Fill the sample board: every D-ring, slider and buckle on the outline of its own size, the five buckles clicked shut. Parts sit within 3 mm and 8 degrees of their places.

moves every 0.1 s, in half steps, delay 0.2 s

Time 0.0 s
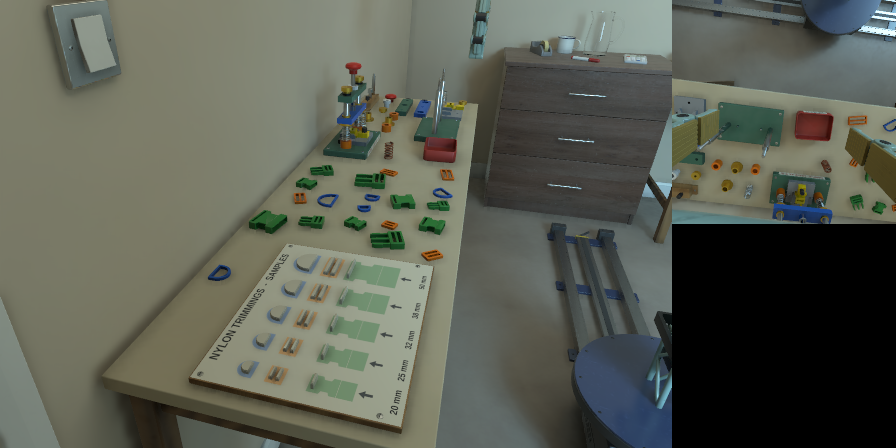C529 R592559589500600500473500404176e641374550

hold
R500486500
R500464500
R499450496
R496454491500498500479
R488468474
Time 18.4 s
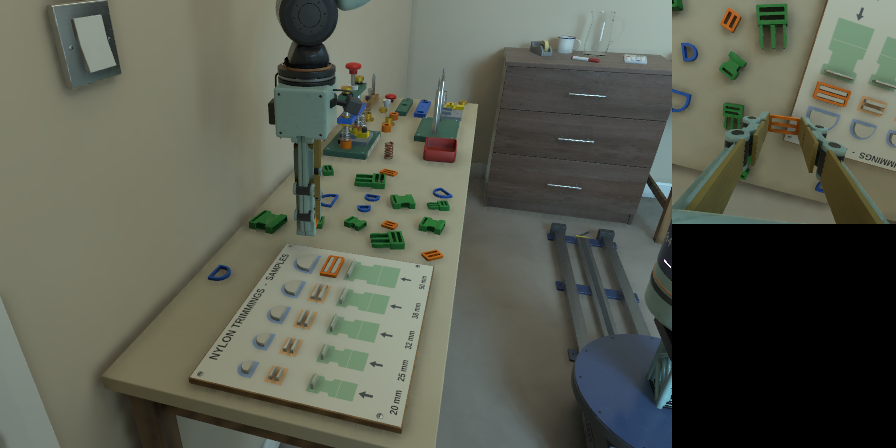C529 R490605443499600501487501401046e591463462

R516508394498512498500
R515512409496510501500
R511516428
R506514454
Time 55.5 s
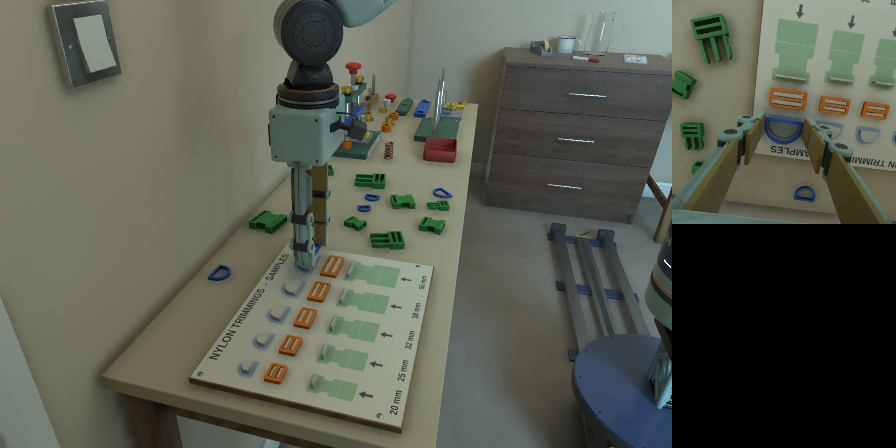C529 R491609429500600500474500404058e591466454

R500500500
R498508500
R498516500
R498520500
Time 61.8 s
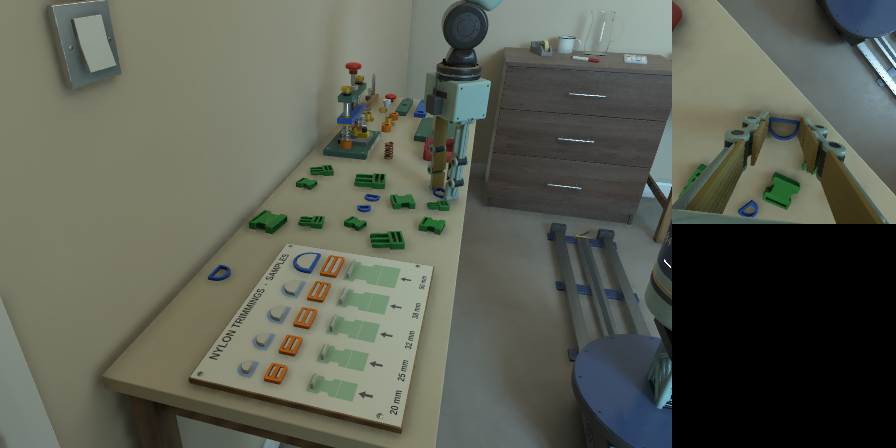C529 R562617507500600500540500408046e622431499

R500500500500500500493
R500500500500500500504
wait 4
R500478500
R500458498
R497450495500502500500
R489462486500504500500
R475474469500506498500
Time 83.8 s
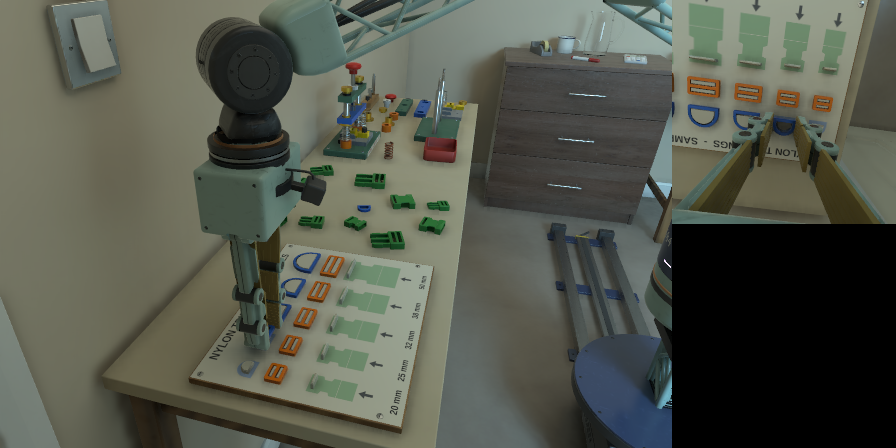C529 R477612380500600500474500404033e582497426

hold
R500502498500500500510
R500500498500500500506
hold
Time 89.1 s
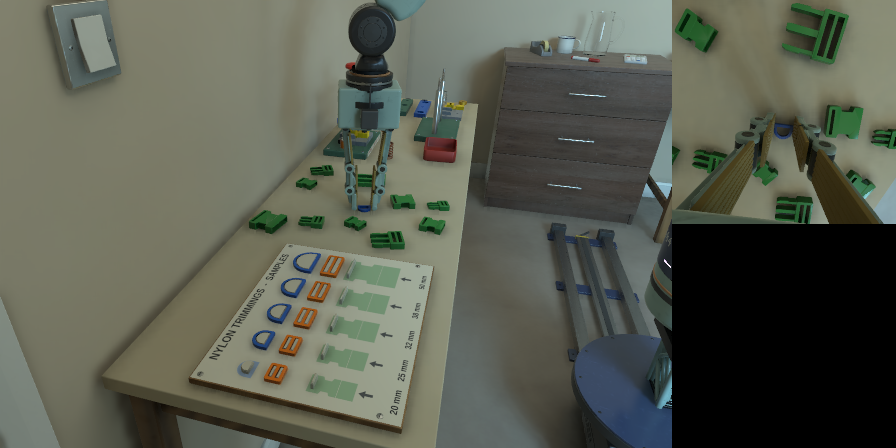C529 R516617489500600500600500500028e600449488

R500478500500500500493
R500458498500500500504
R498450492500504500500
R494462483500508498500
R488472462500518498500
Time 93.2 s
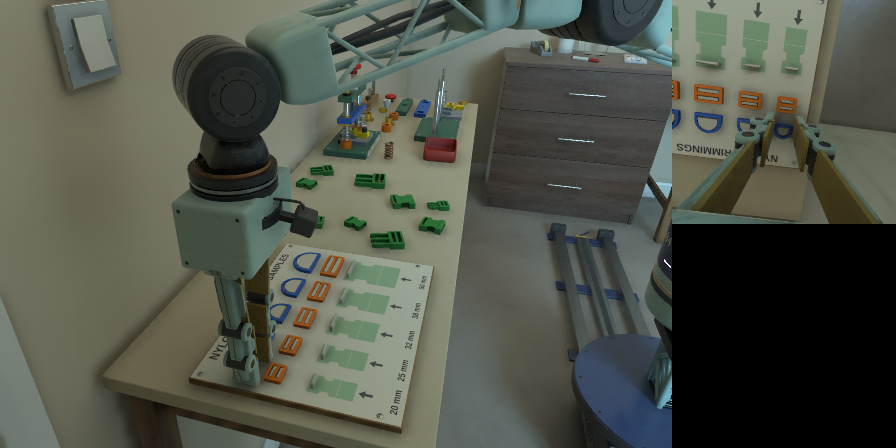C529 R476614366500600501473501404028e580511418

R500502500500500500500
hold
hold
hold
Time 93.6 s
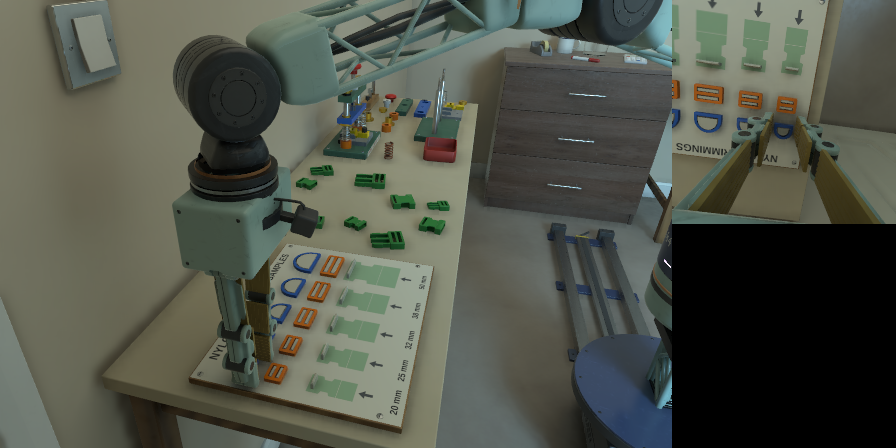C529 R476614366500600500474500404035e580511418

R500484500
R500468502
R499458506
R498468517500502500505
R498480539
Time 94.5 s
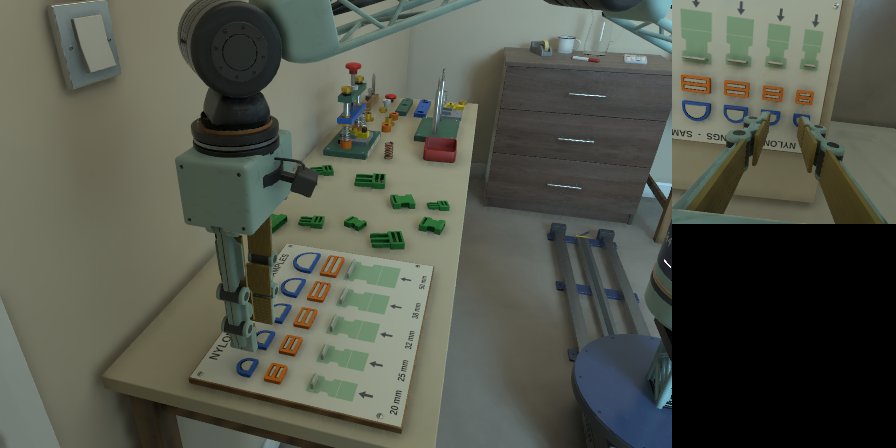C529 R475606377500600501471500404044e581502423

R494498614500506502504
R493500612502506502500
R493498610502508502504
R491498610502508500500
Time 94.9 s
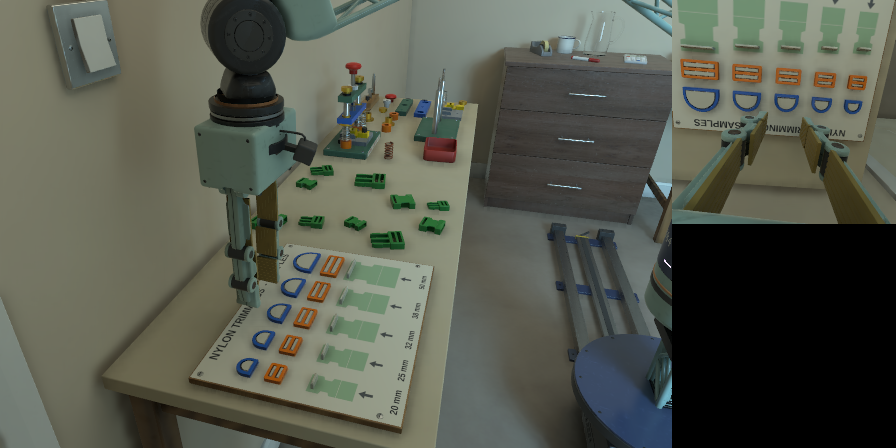C529 R473606400498600500467499405052e582490436

R493498612502506500505
R493502612502506500500
R493498612502506502504
R491500612502506502500
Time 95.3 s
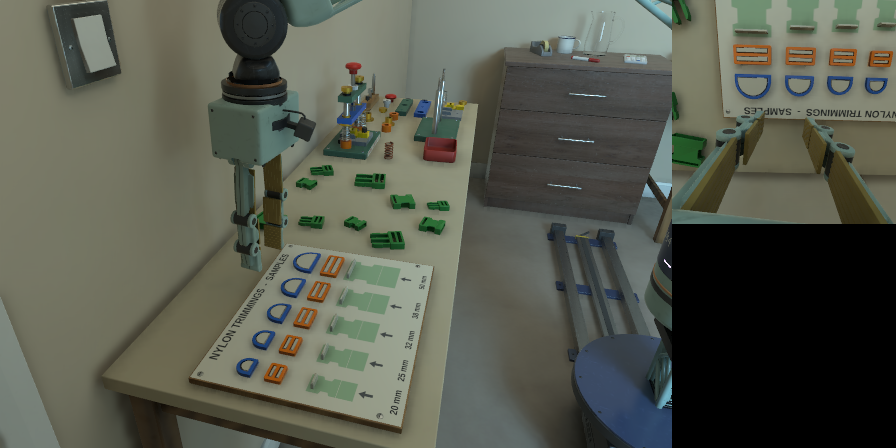C529 R472606423498600500463499407061e581482450

R493500612502506502504
R493502610502506502500
R494506606502506500500
R495514589
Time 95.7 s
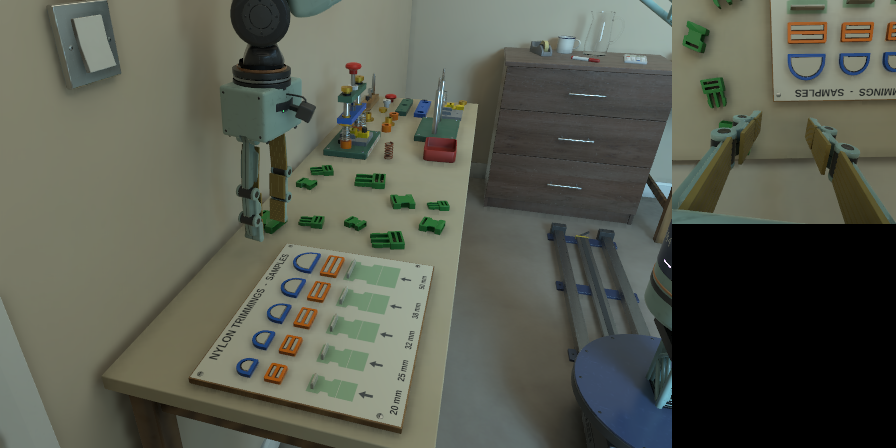C529 R470606447497600500459499409069e581478463

R495516573
R498512547
R498510527
R500506510
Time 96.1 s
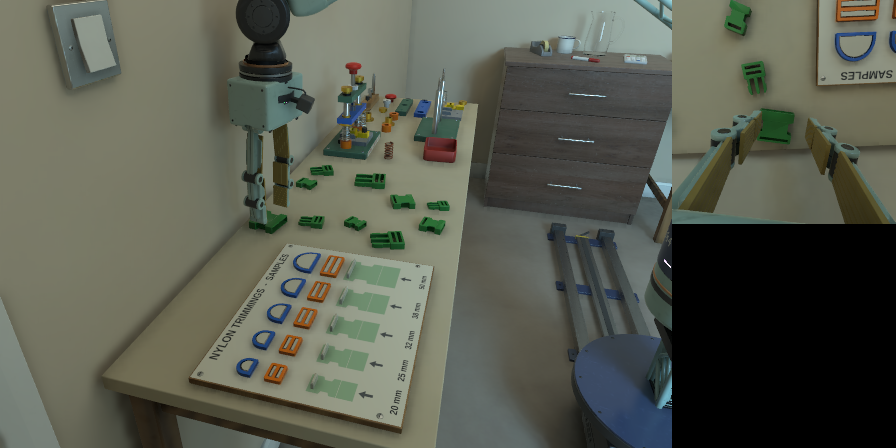C529 R469608465497600500457499410069e580478474

R499502504
R500500500502502502500
hold
hold
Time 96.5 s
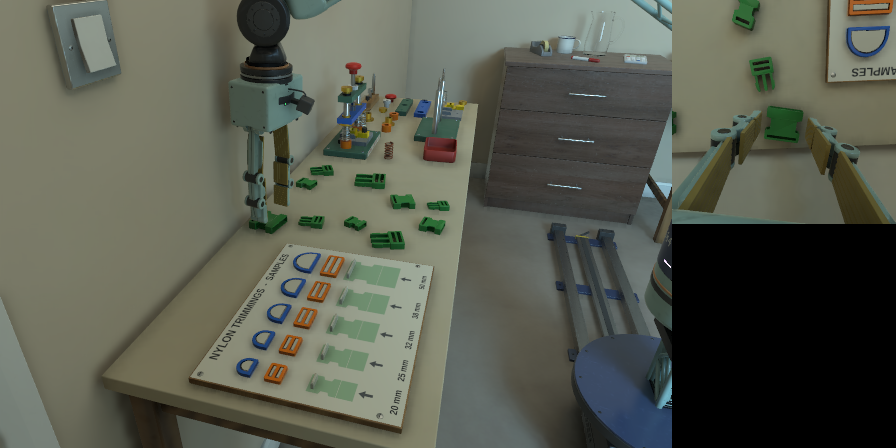C529 R469609467497600501457499410069e579478475

R500512500
R500526498
R500532498
R498524500
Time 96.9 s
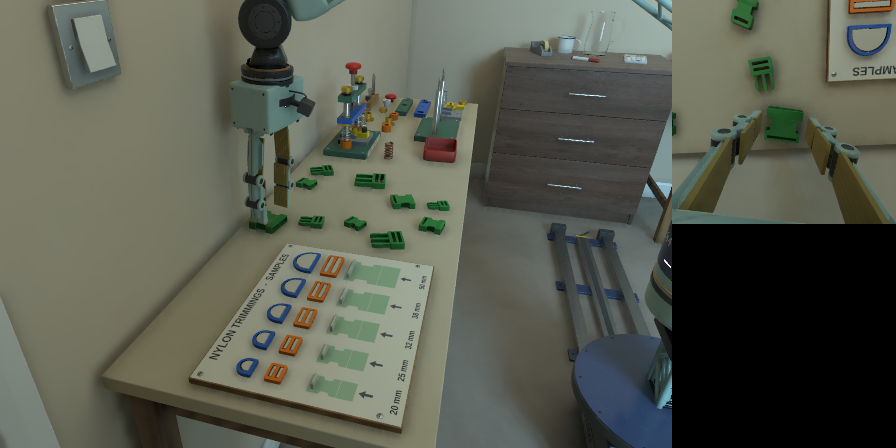C529 R469611467497600501456500410069e579478475

R498514500
R500510500
hold
R500502500
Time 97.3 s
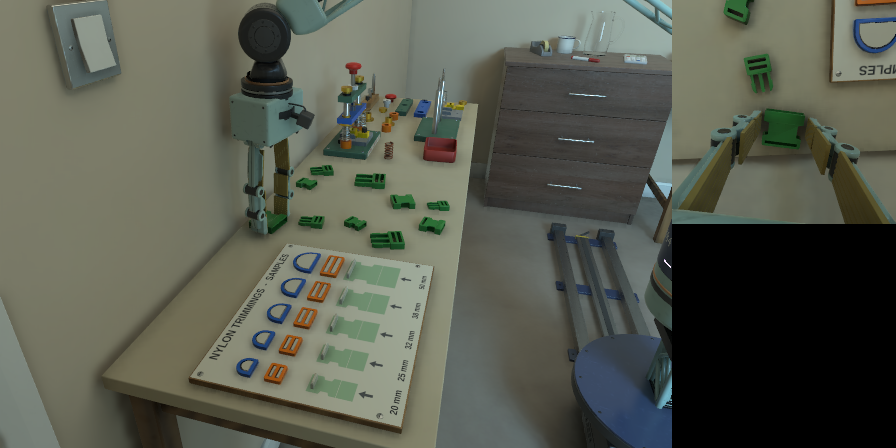C529 R469616467497600501456500410069e578481475

hold
R500500500500500500485
hold
hold
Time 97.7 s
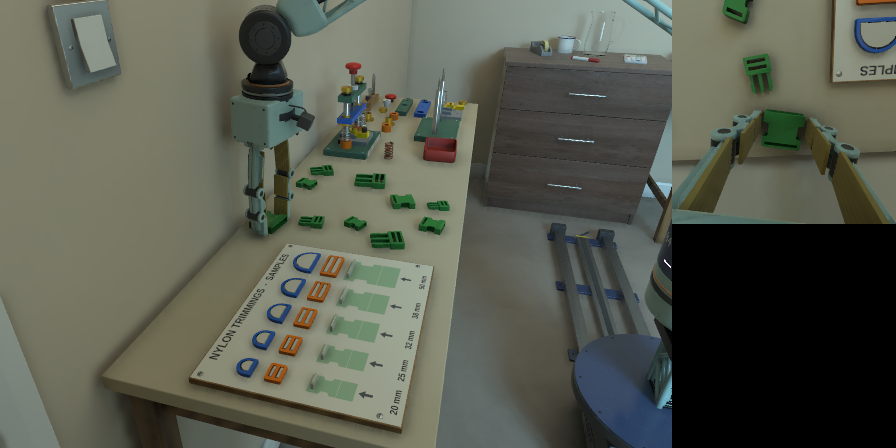C529 R469616467497600501456500410069e578481475

hold
hold
hold
R500500500500500500493
R500500500500500500504
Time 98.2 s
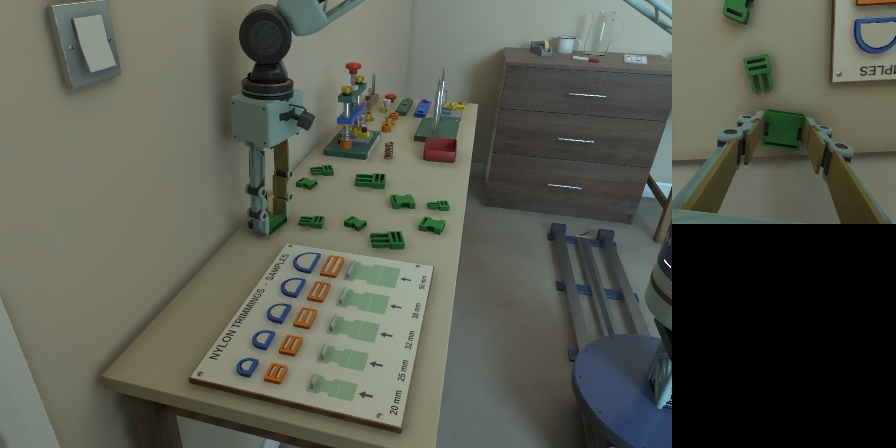C529 R469616467497600501456500410058e578481475

hold
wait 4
R500480500
R502462500
R505452497
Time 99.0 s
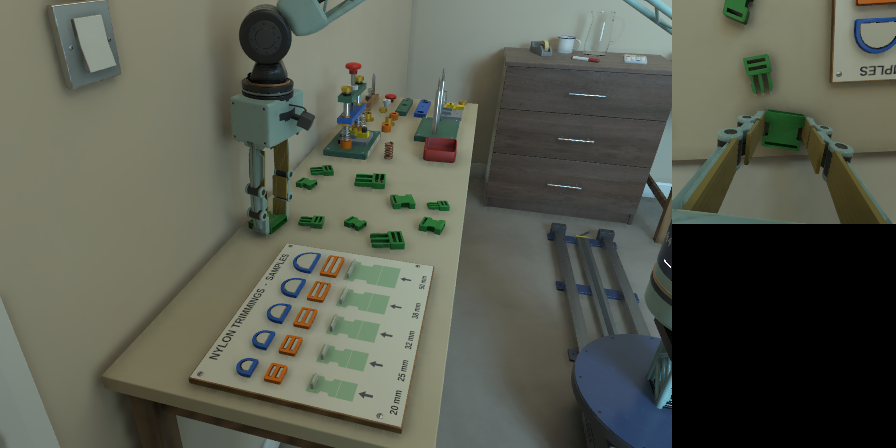C529 R469616467497600501456500410058e578481475

R510462490500498498500
R527474472500496498500
R546484455500494500500
R563490439502492500500
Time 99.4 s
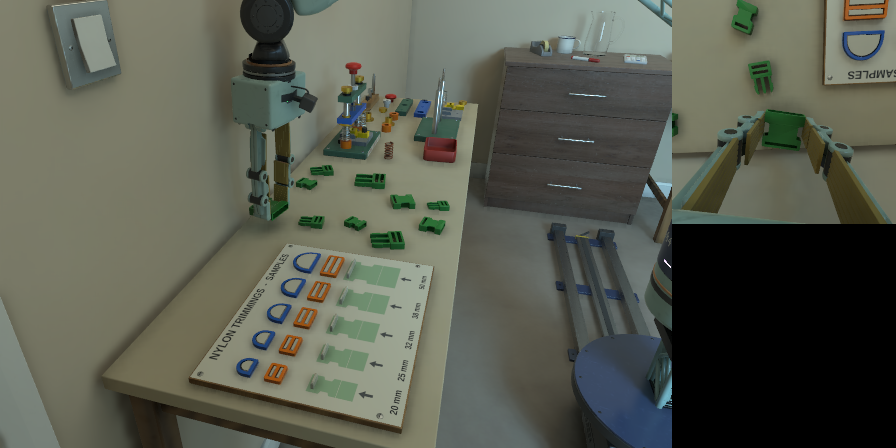C529 R470607466497600501457499410058e581476475

R575494429502490498500
R579500422500488498500
R579500422500488498500
R581498421499488496500
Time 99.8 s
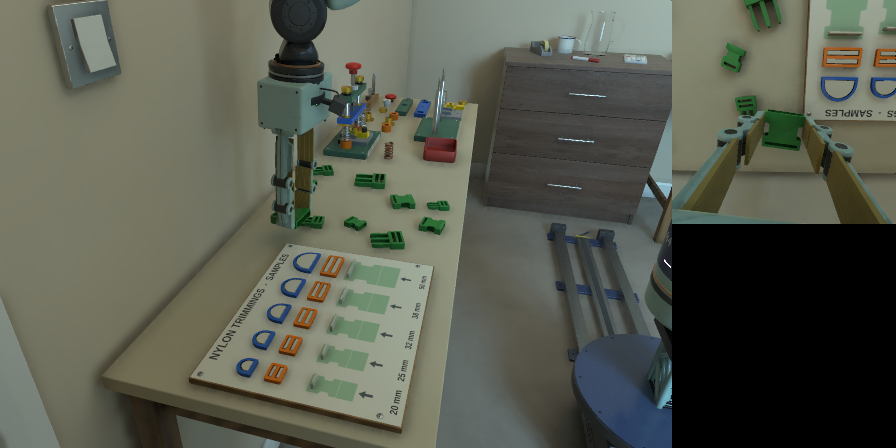C529 R484606452495600502463500407058e589465468

R580500424499490496500
R578502424497490497500
R574506427497492497500
R564508437499494496500
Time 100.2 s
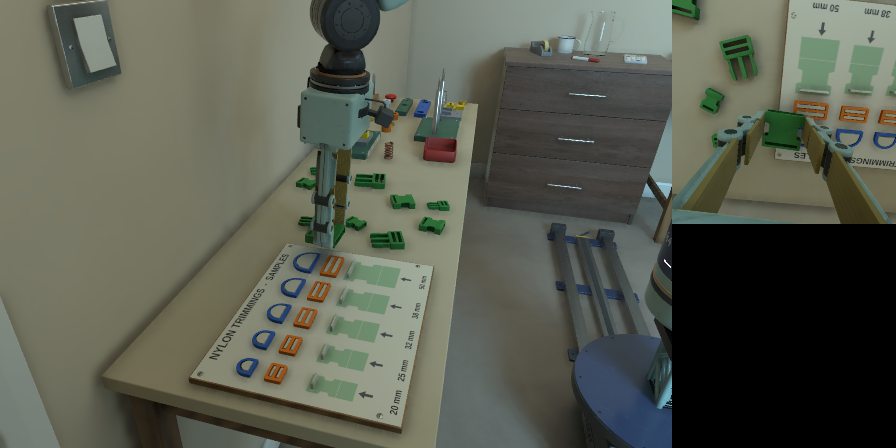C529 R501606436495600502470500404058e599455459

R551512450499496496500
R534512466
R521508481
R509502492
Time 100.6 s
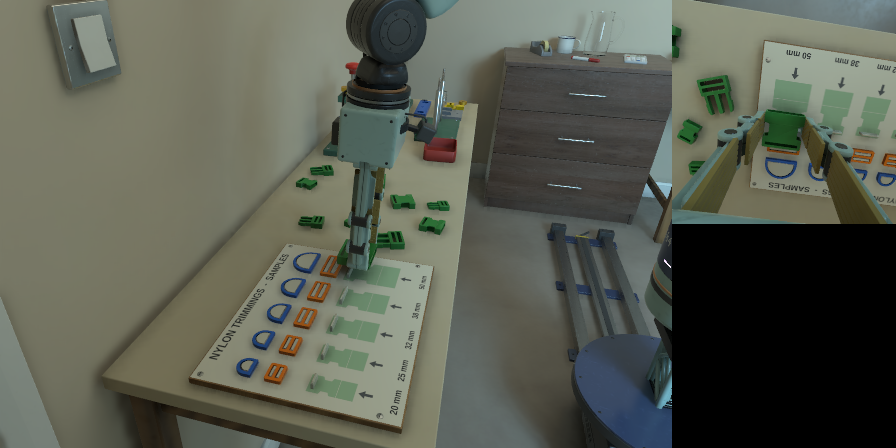C529 R514608424495600502475500403058e605450451

hold
hold
R500506500
R500512500
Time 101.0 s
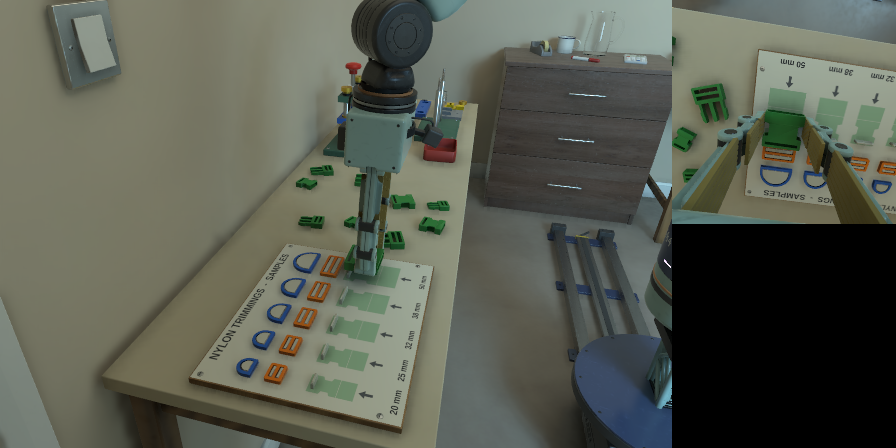C529 R516608422496600501475500403058e606450450

R498518500
R500516500
R500516500
R500514500
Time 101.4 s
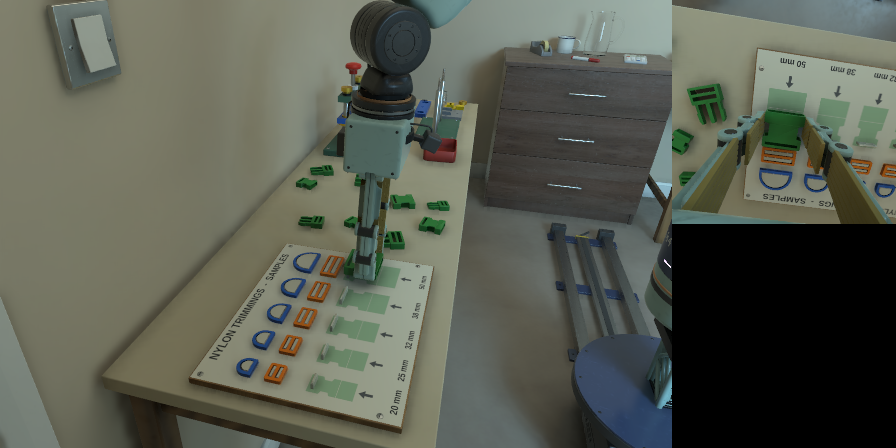C529 R515611422496600501475500403058e605451450

hold
R500502500500500500510
R500500500500500500507
hold
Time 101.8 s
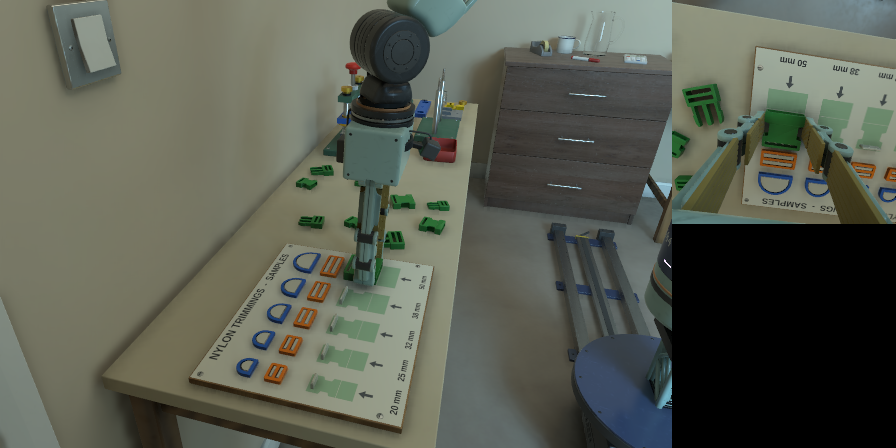C529 R515613422496600501475500403058e604452449

hold
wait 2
R500486500
R500470500
R501464506
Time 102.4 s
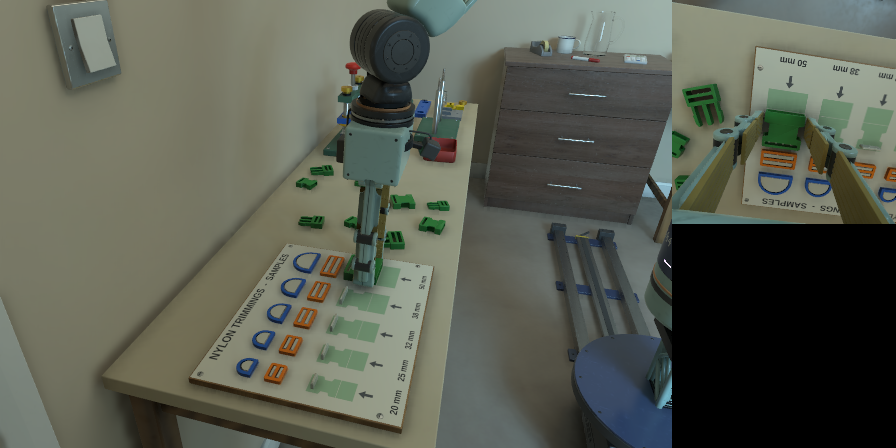C529 R515613422496600501475500403065e604452449

R503472516500500500504
R504480538500498500500
R507486562500496500500
R511496588500496498500
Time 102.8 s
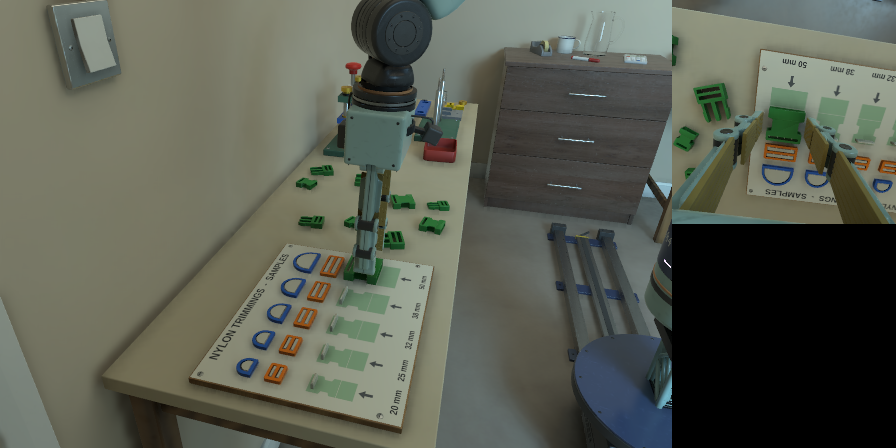C529 R516607424496600501475500403065e607449451

R511498600500496498500
R513500608502496498500
R513500610502494498500
R513500610
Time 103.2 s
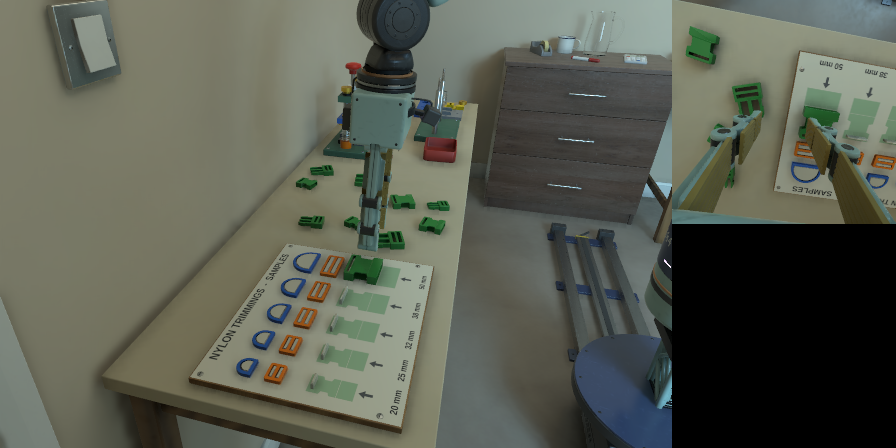C529 R518606440496600500477499403069e608445461

R513498610502496498500
R513500608502496498500
R513502610503494497500
R513502610503494497500
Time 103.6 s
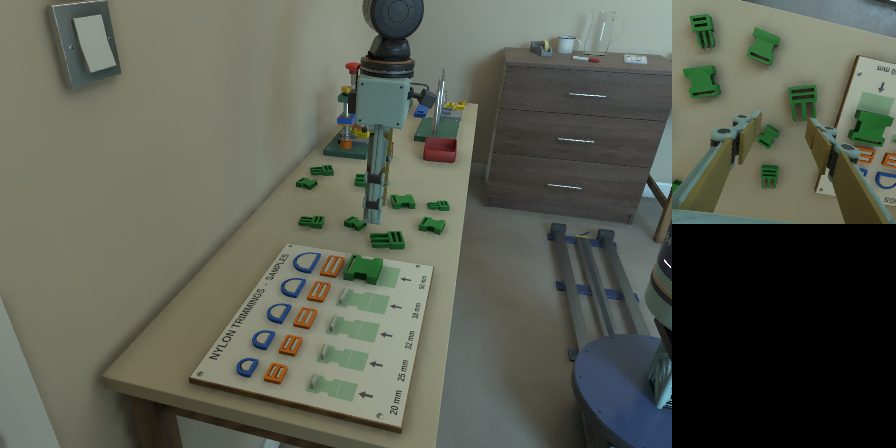C529 R520605463497600499481499402069e609441474

R513500610503496497500
R513500608503496497500
R513500608503496497500
R513504608502496498500
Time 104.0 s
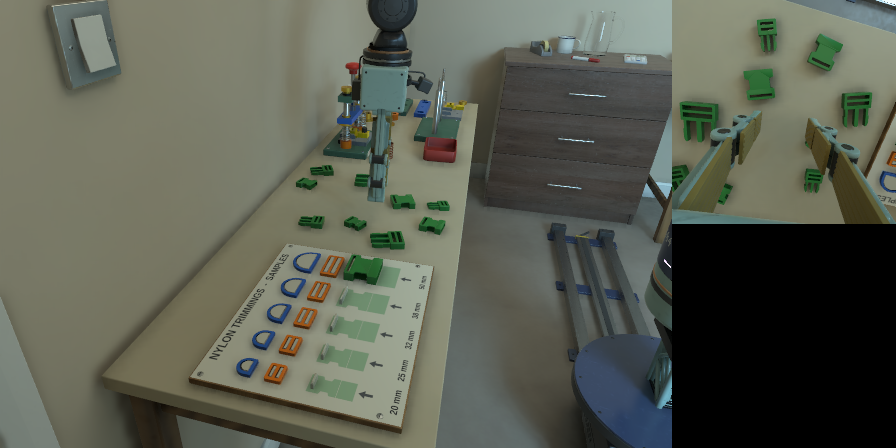C529 R523606487499600499485499401069e610440487

R512508602502496500500
R510512586
R508514568504498499500
R506514546
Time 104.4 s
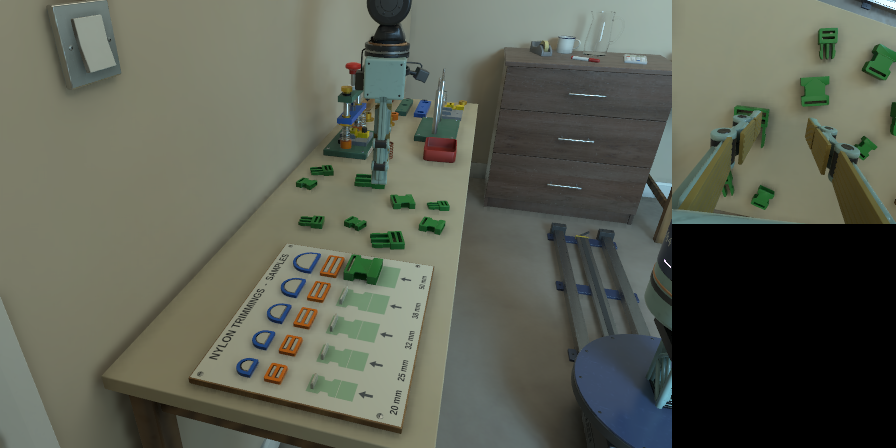C529 R526606509499600498488498401069e611440500

R504512526
R503506512
hold
hold
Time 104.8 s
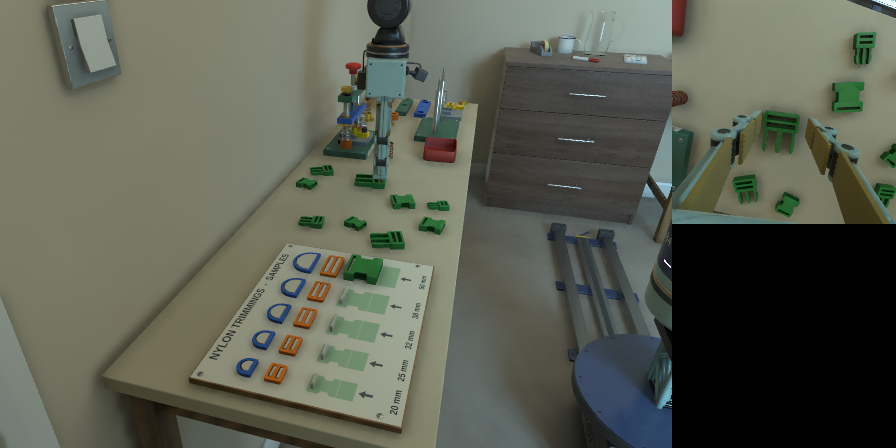C529 R527609520500600499489499401069e610442506

hold
R498514498
R498526498
R498532498
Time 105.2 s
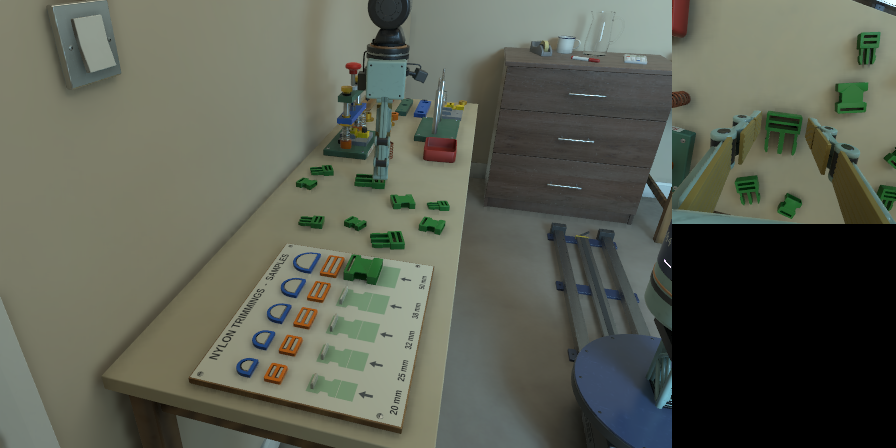C529 R527609520500600500489500401069e610442506

R500524500
R500516500
R500510500
hold
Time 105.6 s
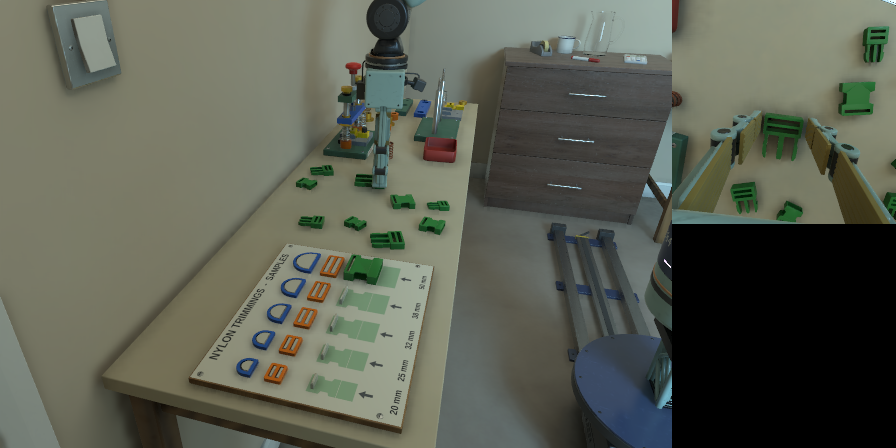C529 R527615520500600500489500401069e607445506

hold
R500500500500500500481
hold
hold
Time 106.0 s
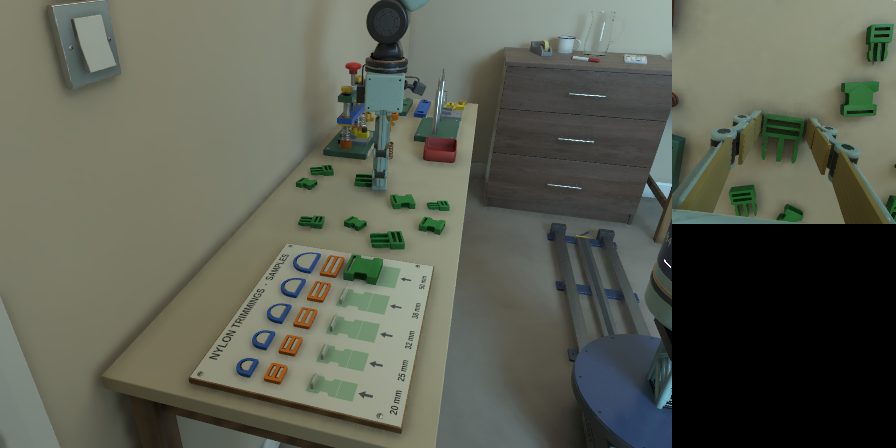C529 R527616520500600500489500401069e606445506

hold
hold
hold
R500480500500500500490
R502460500
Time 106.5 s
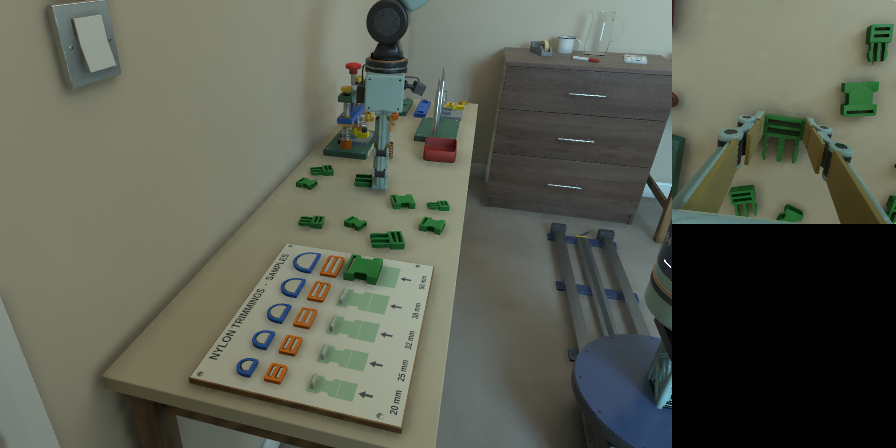C529 R527616520500600500489500401058e606445506

R503452493
R500462482
R501474459500502498500
R505484436500504498500
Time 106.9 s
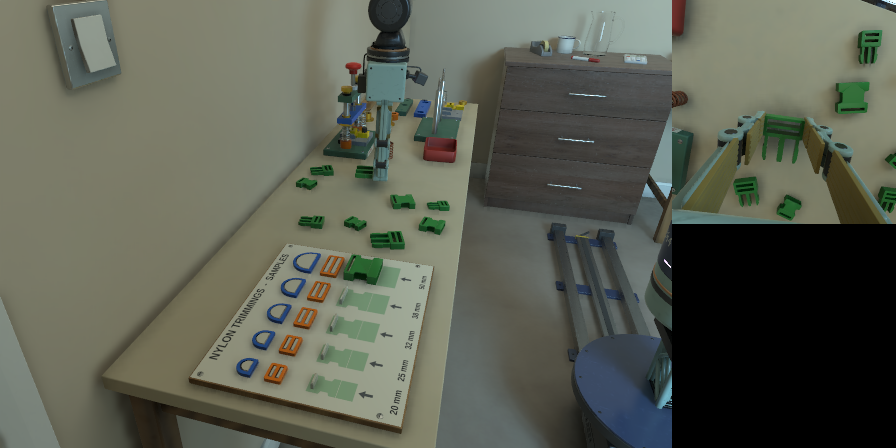C529 R527610520499600500489500401058e610442505

R507494410500504500500
R508496394500504500500
R508498386500506500500
R510500383498506498500
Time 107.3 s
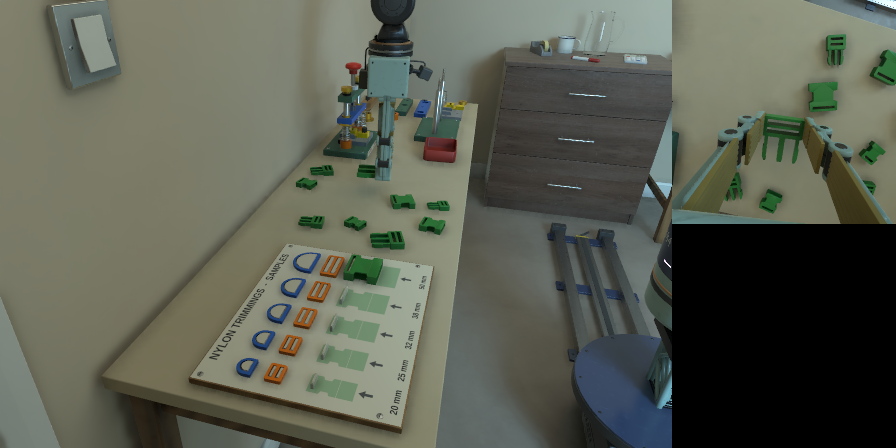C529 R528606507500600500487500401058e612439498

R510500385496504499500
R510500385496504499500
R508502386496506499500
R508500386496506501500
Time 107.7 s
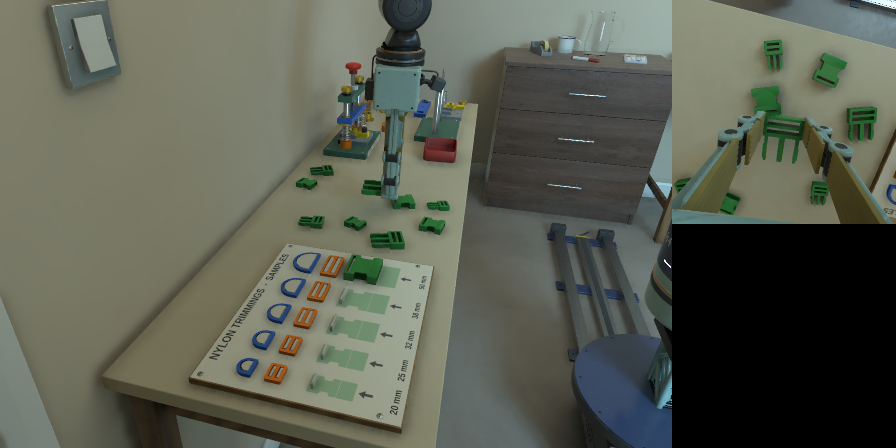C529 R530605483500600502483502402058e613437484

R508500386496504501500
R510500385496504501500
R510502383498506498500
R508500386498506498500
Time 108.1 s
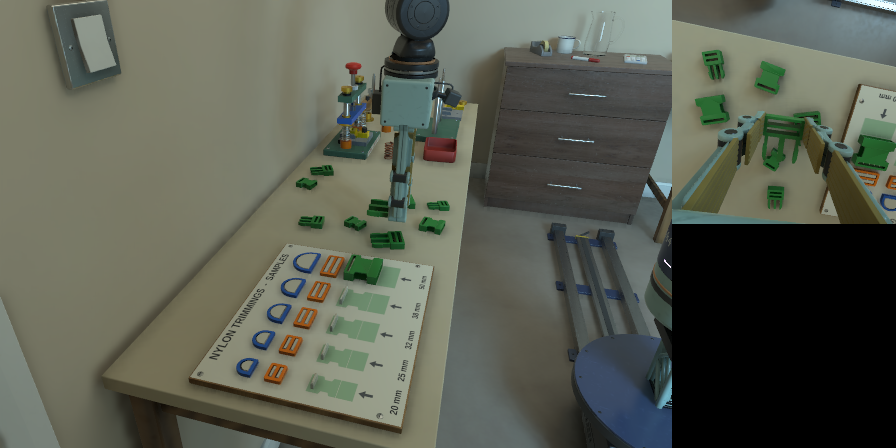C529 R532605459499600501479501402058e614437470

R507504390
R508508394496502501500
R506512407496502501500
R506512425496502501500
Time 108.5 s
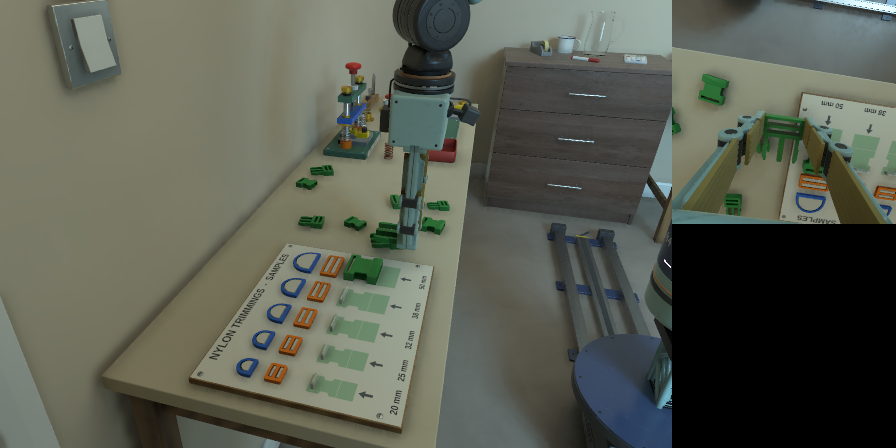C529 R534606434500600502475502403058e615439456

R504512452
R502508473
R500504490
hold
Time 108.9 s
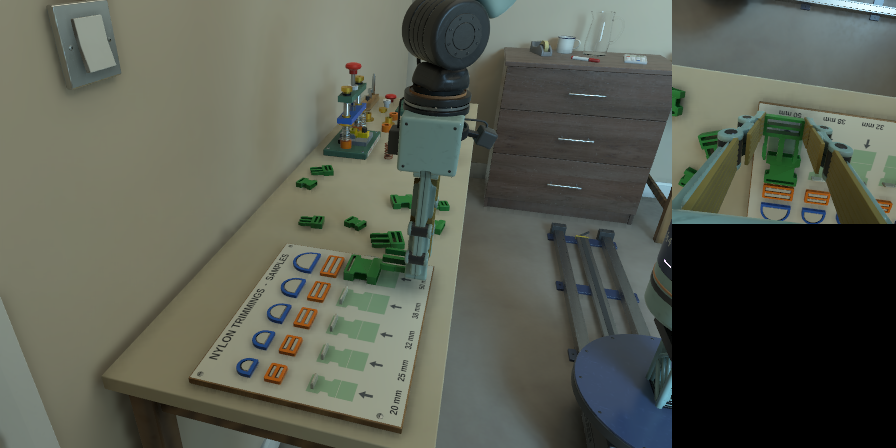C529 R535608418500600502474501403058e615442447

R498500500
hold
hold
hold
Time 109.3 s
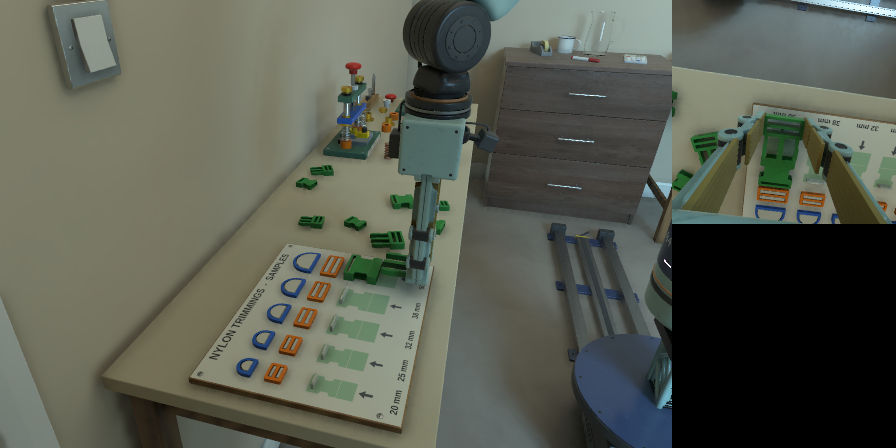C529 R535609417500600500474500403058e615442447

R500510500
R500520500
R500524500
R500518502
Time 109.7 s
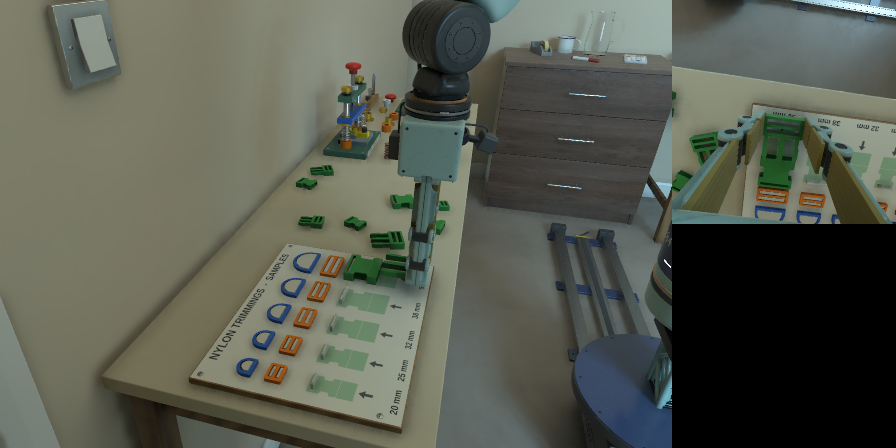C529 R535610417500600500474500403058e615442447

R498512502
R492506502
R484502503
R475502507
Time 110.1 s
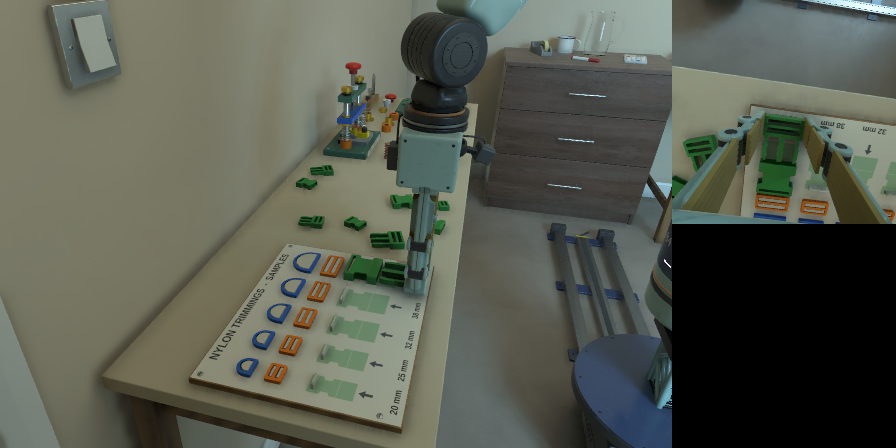C529 R535614417500600500474500403058e613445446

R471500508
R471500508
R469502509
R471502508
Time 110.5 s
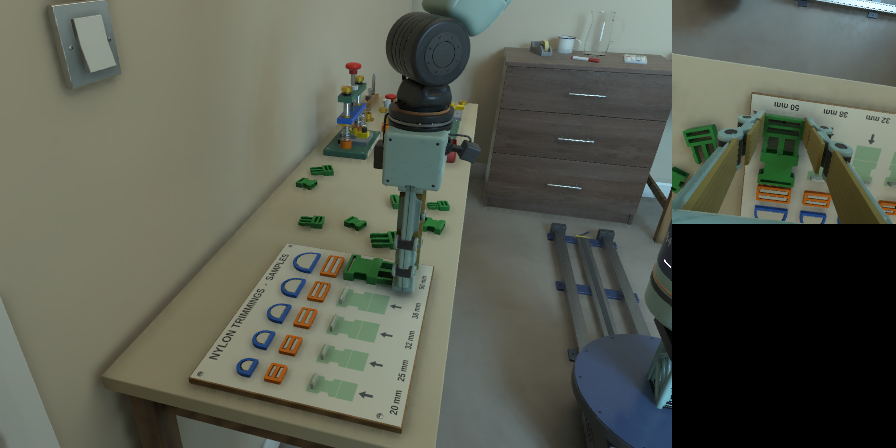C529 R530614418500600500474500403058e610447447

R477500507
R482500504
R486500503
R488502503
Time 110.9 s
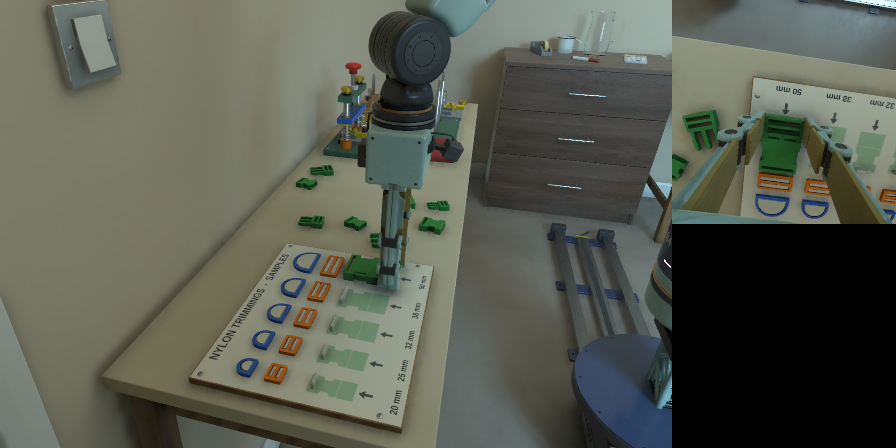C529 R524614420500600500474500403058e607449448

R488502503
hold
R494500501
R500500498
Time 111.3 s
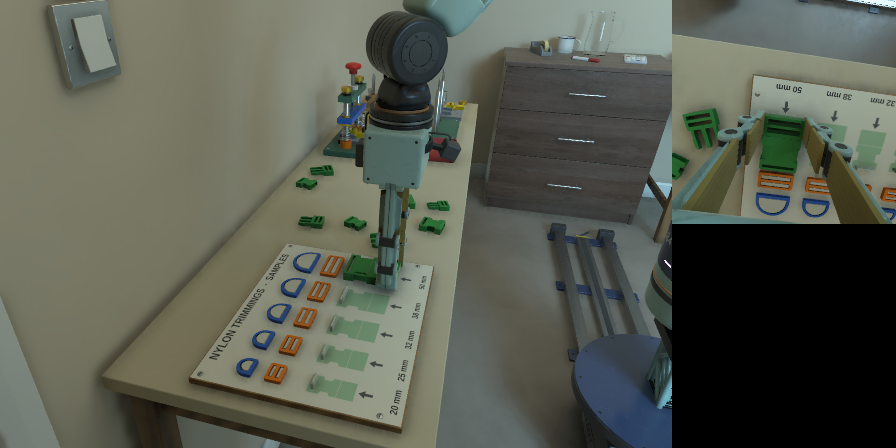C529 R524614420501600500474500403058e606450448

R504500499
R504500499
R504500499
hold
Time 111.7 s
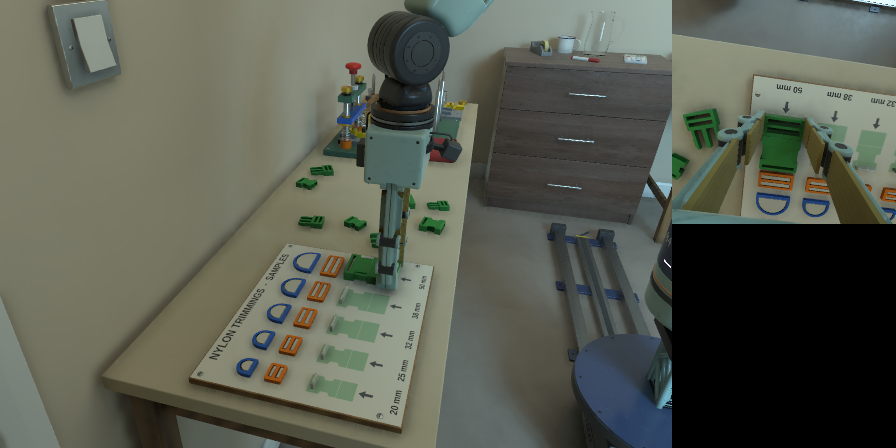C529 R524614420500600500474500403058e607449448

hold
R500502500500500500510
R500502500500500500507
hold
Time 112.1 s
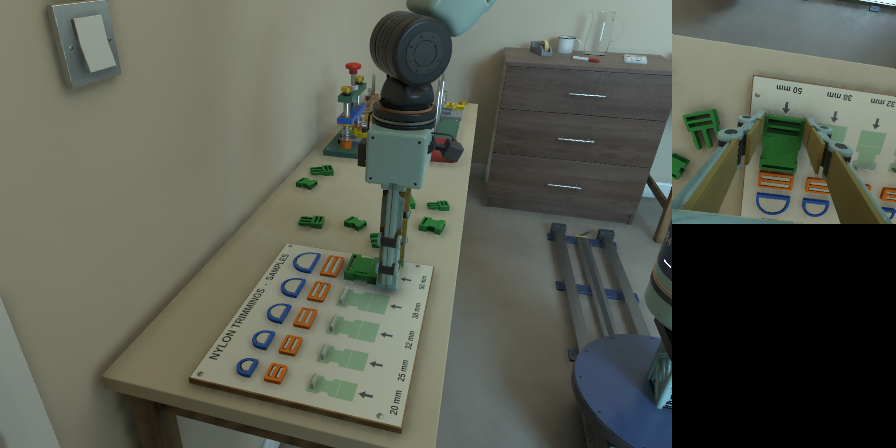C529 R524614420499600500474500403058e607449448

hold
hold
R498500500
hold
R500500500
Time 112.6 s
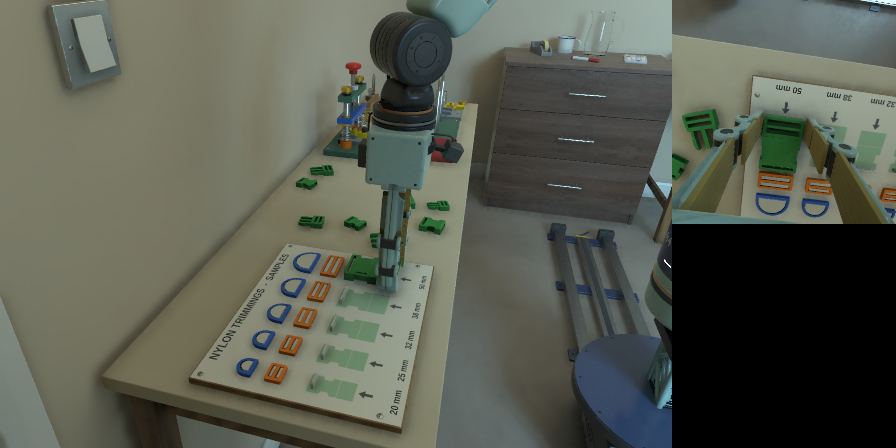C529 R525614420499600500474500403065e607449448

hold
hold
R500484500
R500468502
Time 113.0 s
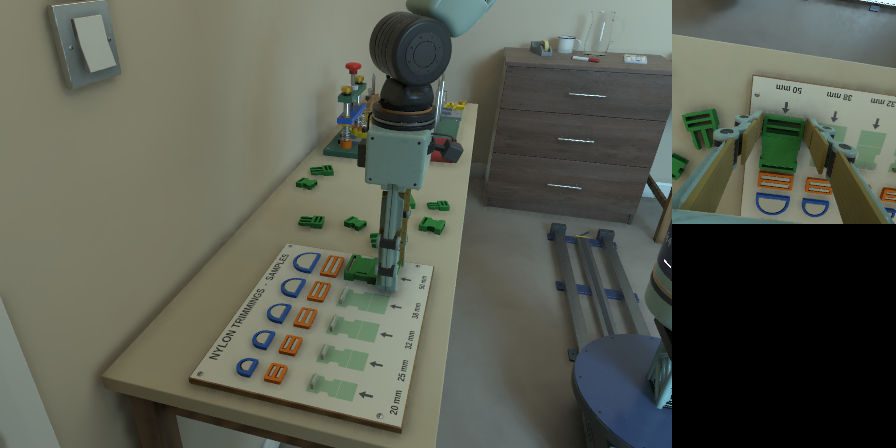C529 R524614420499600500474500403065e607449448

R501462506
R501472516500498498492
R506480538500494498500
R511486559500490500500
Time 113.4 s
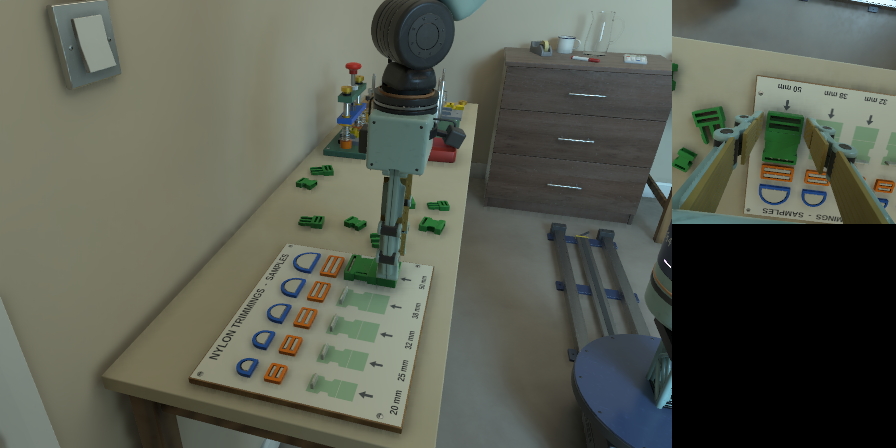C529 R525608421499600500474500403065e609446449

R516494583500488500500
R519500598500486500500
R519500606500484498500
R521498606502484498500
